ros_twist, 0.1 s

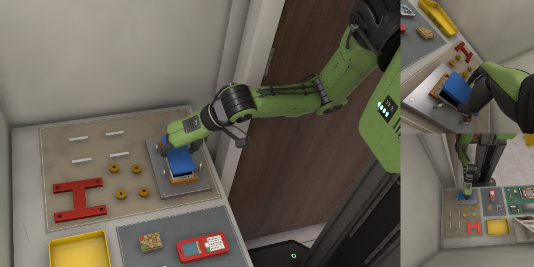R 397 -275 882, 5 -26 -96, 100 1 5, 35, tips 15 12 125, 16 80 125, 6 45 63, -10 43 56. Base. Camera 619 355 1706, -27 -61 -74, -95 28 11

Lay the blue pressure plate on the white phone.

twist: {linear: {x: -0.008, y: -0.002, z: -0.022}, angular: {x: 0.03, y: 0.00, z: -0.01}}
gripper: {position: 0.020}
thumb: {thumb_x: 0.000, thumb_y: 0.000, thumb_z: 0.000}
index: {index_x: 0.000, index_y: 0.000, index_z: 0.000}
middle: {middle_x: 0.000, middle_y: 0.000, middle_z: 0.000}
ring: {ring_x: 0.000, ring_y: 0.000, ring_z: 0.000}
cmd_vel: {linear: {x: 0.000, y: 0.000}, angular: {z: 0.00}}
